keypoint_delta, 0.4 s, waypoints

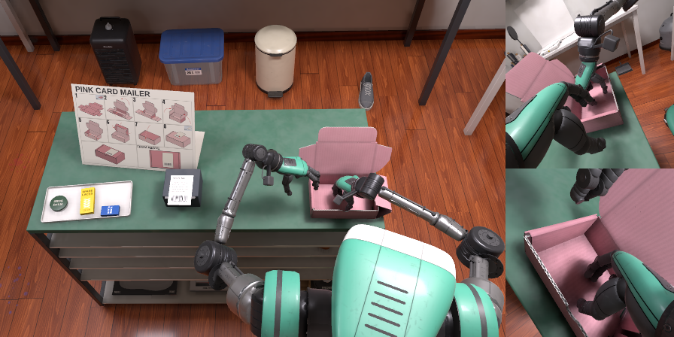R 276 1378 772, 5 99 -11, -42 12 90, 38, tips 15 19 124, 23 72 124, 6 72 124, -10 40 66, -22 39 60. L 129 1275 763, 23 96 -17, -96 20 -18, 68, tips 15 -6 124, 24 -90 125, 6 -88 125, -10 -39 65, -21 -39 57. Base. Camera 2237, -2 83 55, 100 2 0

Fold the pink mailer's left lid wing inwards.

R500513499506497490501502501t500500500i501507502m501506501r500500499l500500500 L445496513551489453550463503t500509500i500493500m500492500r500499501l500500502
